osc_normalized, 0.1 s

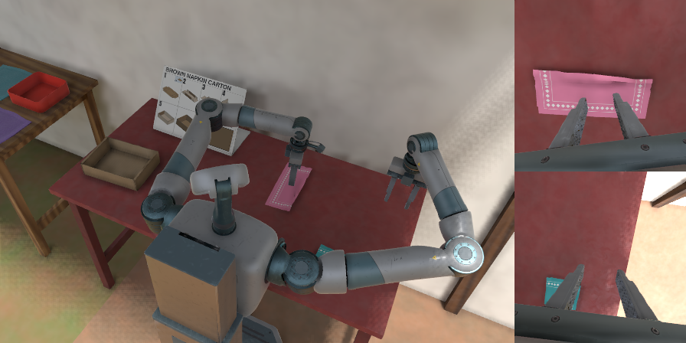R 510 -418 1022, 0 5 -100, -1 -100 -5, 59. L 589 -10 874, 0 6 -100, -97 -25 -2, 48. Base. Camera -619 -412 2158, 64 30 -70, 44 -90 2

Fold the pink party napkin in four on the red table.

[-0.053, -0.073, 0.016, -0.015, -0.001, 0.001, 0.08, 0.028, 0.015, -0.038, -0.013, 0.001, -0.062, 0.21, 0.000, 0.000, 0.000]
